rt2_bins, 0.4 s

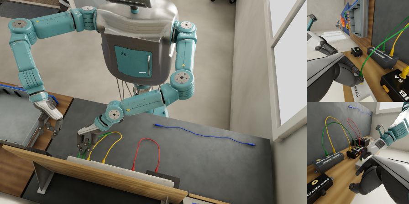R 624 -203 1179, 77 -14 -62, 0 97 -23, 17, tips 15 25 124, 15 69 125, 6 44 74. L 645 -49 1121, 79 3 -61, 0 100 5, 0, tips 15 -39 125, 15 -61 127, 7 -45 63. Base. Camera 840 281 1947, -51 -12 -85, -24 97 0

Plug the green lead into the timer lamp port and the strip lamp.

0 128 128 128 128 128 128 211 128 128 128 128 128 128 128 128 128 131 129 128 128 128 128 255 128 127 127 128 130 127 128 128 128 128 128 128
